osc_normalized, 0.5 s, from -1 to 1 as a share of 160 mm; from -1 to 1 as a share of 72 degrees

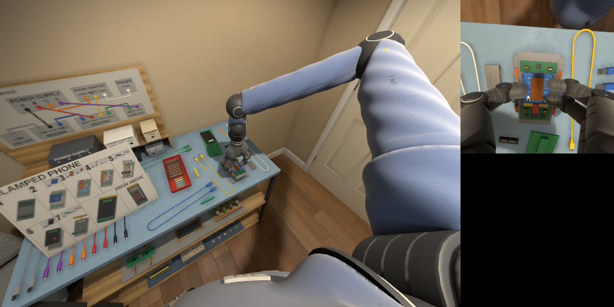R 639 -189 51, 0 -1 -100, -27 96 -1, 31, tips 0 -28 159, 15 25 160, -15 25 160. Base. Head -15 45. Camera 135 -26 695, 68 -17 -71, -25 -97 0

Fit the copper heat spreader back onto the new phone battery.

[0.080, -0.006, 0.103, 0.000, 0.000, 0.000, 0.59, 0.000, 0.000, 0.000, 0.000, 0.000, 0.000, 0.000, 0.000, 0.000, 0.000, 0.000, 0.000, 0.000, 0.000]
